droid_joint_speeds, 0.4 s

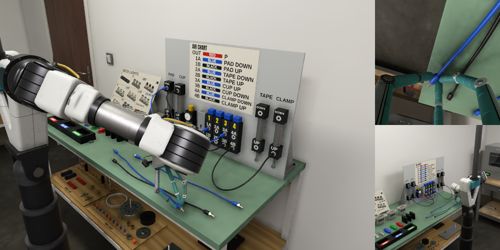R joints 57 64 -95 138 48 -107 90, 341 -362 32, -1 -49 -87, 98 -18 9, 8, tips 0 -16 199, 5 6 197, -4 5 198. Torso joints 494. Base. Camera -223 -933 668, 67 63 -38, 69 -72 1

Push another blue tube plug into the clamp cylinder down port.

[0.09, 0.02, -0.02, 0.05, 0.08, -0.03, 0.02, 1.00, 0.000, 0.000, 0.000, 0.004, -0.002, 0.000, -0.004, -0.002, 0.001, -0.002, 0.000, 0.000, 0.000]
